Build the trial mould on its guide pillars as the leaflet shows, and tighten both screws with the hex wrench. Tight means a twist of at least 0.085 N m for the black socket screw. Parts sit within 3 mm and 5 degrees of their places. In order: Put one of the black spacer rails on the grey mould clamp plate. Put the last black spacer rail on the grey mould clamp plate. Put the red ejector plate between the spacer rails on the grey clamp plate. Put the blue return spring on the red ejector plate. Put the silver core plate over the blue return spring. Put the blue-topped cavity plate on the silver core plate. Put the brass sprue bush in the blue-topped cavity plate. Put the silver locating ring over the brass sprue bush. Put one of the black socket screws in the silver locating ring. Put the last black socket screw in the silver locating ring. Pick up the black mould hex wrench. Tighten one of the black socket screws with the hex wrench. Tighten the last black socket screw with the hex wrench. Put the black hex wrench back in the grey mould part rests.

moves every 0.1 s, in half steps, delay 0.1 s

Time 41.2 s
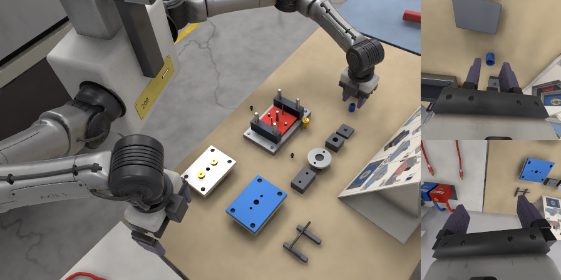C553 R460653319500600500541500591094e378612321 L580731447500600500573500432038e538674516

L500500500
L500504500
L500510500
L498518500
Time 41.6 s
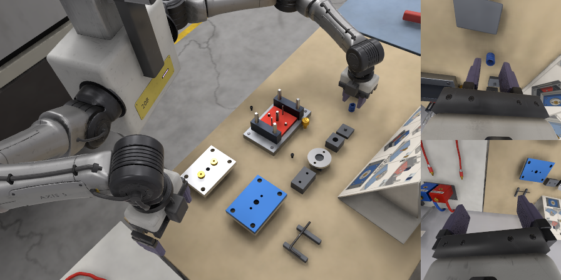C553 R460653319500600500541500591094e378612321 L580732447500600500574500432038e538674516

L498526500
L500530500
L500528500
L500522500
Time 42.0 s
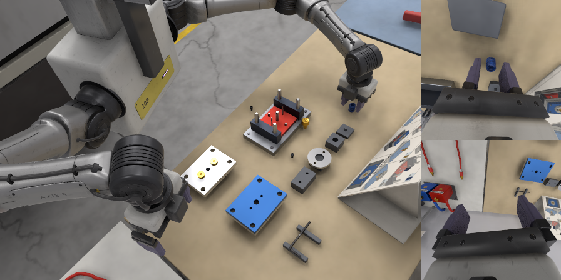C553 R460653319500600500541500591094e378612321 L579737447500600500574500432038e538677516

L500514500
L502506500500500498500
hold
L500500500
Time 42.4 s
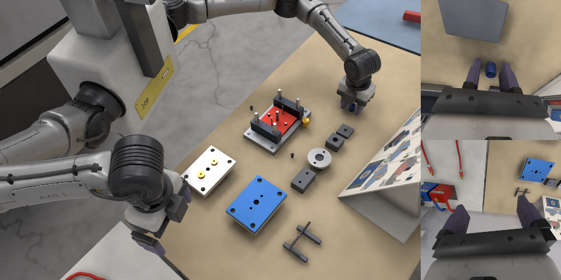C553 R460653319500600500541500591094e378612321 L579740447500600500574500432038e538678515

L500500500500500500497
L500500500500500500496
L500500500500500500508
hold
L500500500500500500497
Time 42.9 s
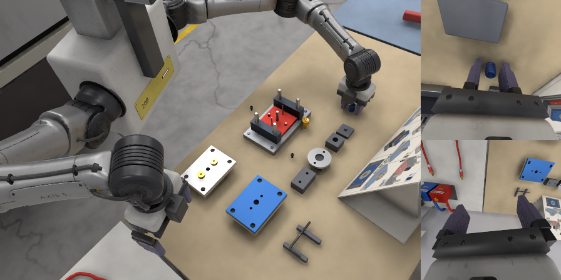C553 R460653319500600500541500591094e378612321 L579740447500600500574500432035e538678515

hold
hold
L500500500500500500496
L500500500500500500508
L500500500500500500497
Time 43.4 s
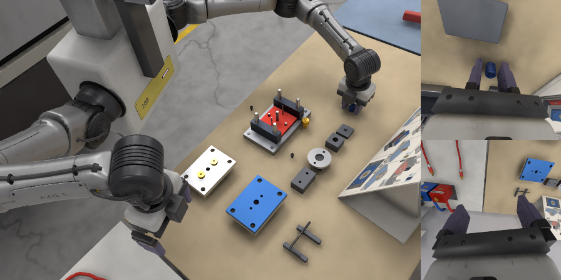C553 R460653319500600500541500591094e378612321 L579740447500600500574500432032e538678515

hold
hold
L500500500500500500508
L500500500500500500497
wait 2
